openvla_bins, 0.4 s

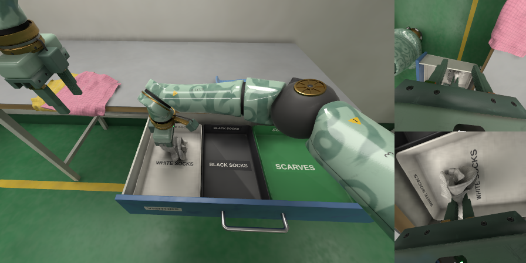R -95 36 553, -2 54 84, -4 84 -54, 10. L -300 -76 377, 1 60 80, 1 -80 60, 55. Base. Head 0 48. Camera 516, 0 -67 -74

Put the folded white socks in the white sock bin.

128 154 126 138 129 128 13 128 128 128 128 128 128 127 128 128 128 128 128
